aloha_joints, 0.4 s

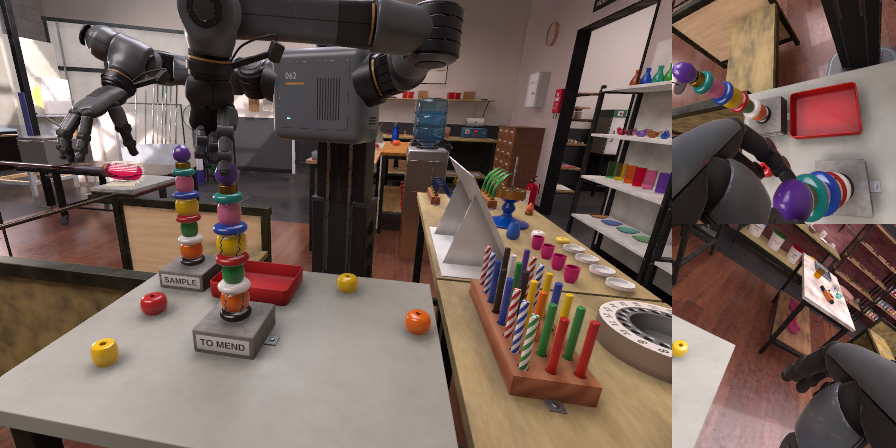R joints 49 87 -43 111 -109 63 -138, 552 -249 308, 0 0 -100, 100 0 0, 96, tips 17 -13 122, 29 106 123, 6 107 125, -18 107 121. L joints 84 51 -71 93 106 -84 -73, 586 95 307, 31 27 -91, 58 71 40, 18, tips 16 -22 123, 25 -69 125, 6 -45 64, -14 -43 56. Torso joints 793. Camera 1006 491 401, -86 -40 -31, -43 90 3
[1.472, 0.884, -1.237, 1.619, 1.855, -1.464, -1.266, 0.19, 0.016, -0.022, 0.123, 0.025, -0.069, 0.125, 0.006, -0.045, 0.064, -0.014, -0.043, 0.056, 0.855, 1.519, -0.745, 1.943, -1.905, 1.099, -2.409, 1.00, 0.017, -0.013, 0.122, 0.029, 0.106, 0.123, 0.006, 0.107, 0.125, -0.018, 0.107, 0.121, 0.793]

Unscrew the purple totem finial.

[1.508, 0.940, -1.317, 1.689, 1.704, -1.296, -0.333, 0.03, 0.021, -0.050, 0.115, 0.023, -0.042, 0.115, 0.006, -0.045, 0.064, -0.013, -0.043, 0.056, 0.855, 1.522, -0.743, 1.944, -1.901, 1.098, -2.411, 1.00, 0.017, -0.013, 0.122, 0.029, 0.106, 0.124, 0.006, 0.107, 0.125, -0.018, 0.107, 0.121, 0.792]
